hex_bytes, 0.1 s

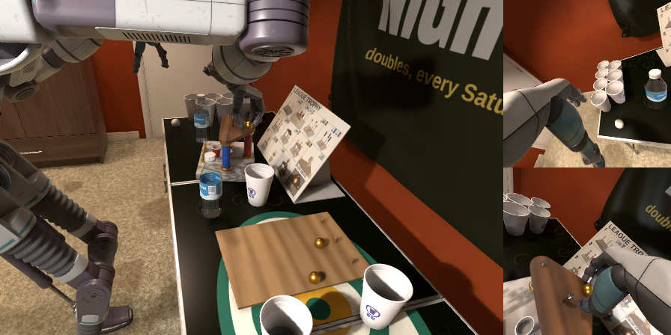R 5 447 1057, 1 100 1, 75 -2 67, 35, tips 22 31 153, 33 86 155, 9 86 154. L -417 340 1364, 1 100 2, -69 3 -72, 119, tips 21 14 152, 30 -130 154, 6 -130 154. Base. Camera 624, 2 52 86, 100 -5 0

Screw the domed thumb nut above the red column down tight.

7E681D7F6800800800B3A800800800800800800800800800800800800800800800000800800800800800800800800800800800800
